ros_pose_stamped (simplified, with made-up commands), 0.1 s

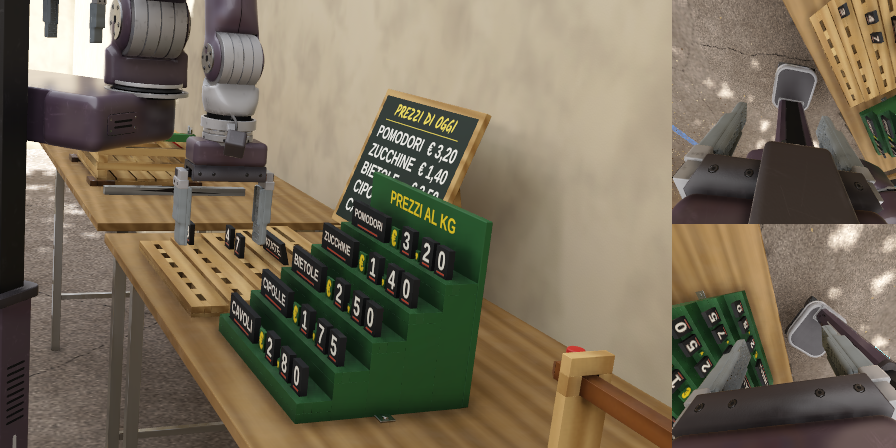R -152 -448 251, -1 0 -100, -70 71 0, 94. L 316 146 455, 0 0 -100, 0 -100 0, 94. Base. Camera -1201 -1001 545, 91 34 -22, 37 -92 9
right_pose: {position: {x: -0.1517, y: -0.4476, z: 0.2508}, orientation: {x: 0.381, y: -0.925, z: 0.000, w: 0.003}}
right_gripper: {position: 0.0935}
left_pose: {position: {x: 0.3158, y: 0.1458, z: 0.4547}, orientation: {x: -1.000, y: 0.000, z: 0.000, w: 0.001}}
left_gripper: {position: 0.0940}
base: {forward: 0.0000, left: 0.0000, turn_left: 0.000}

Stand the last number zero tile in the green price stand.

finished: true
